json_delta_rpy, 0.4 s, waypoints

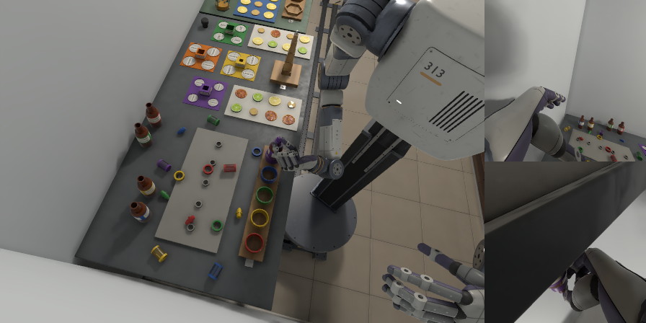R 228 -256 120, -2 -83 55, 100 -2 0, 1, tips 1 36 122, 16 58 126, 7 45 63, -10 43 56, -22 42 51. L 424 113 413, -9 -85 -52, -85 34 -41, 96, tips 15 11 123, 21 -104 125, 4 -104 125, -13 -105 122, -28 -103 103. Base. Camera 662 -72 860, -37 -27 -89, -67 74 5

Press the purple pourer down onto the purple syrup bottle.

{"right": {"position": {"x": -1.5, "y": 2.1, "z": 9.6}, "rotation": {"roll": 0.1, "pitch": 0.6, "yaw": -0.2}, "grip": 0.06, "thumb": {"thumb_x": 1.0, "thumb_y": -3.1, "thumb_z": 0.0}, "index": {"index_x": -0.1, "index_y": 2.5, "index_z": 0.0}, "middle": {"middle_x": -0.1, "middle_y": -0.5, "middle_z": 0.3}, "ring": {"ring_x": -0.4, "ring_y": -0.4, "ring_z": -0.1}, "little": {"little_x": 0.6, "little_y": -0.7, "little_z": 0.1}}, "left": {"position": {"x": 0.4, "y": -0.5, "z": 0.2}, "thumb": {"thumb_x": 0.1, "thumb_y": 0.5, "thumb_z": 0.1}, "index": {"index_x": 0.0, "index_y": 0.3, "index_z": -0.4}, "middle": {"middle_x": 0.0, "middle_y": -0.2, "middle_z": 0.0}, "little": {"little_x": 0.0, "little_y": -0.2, "little_z": 0.3}}}
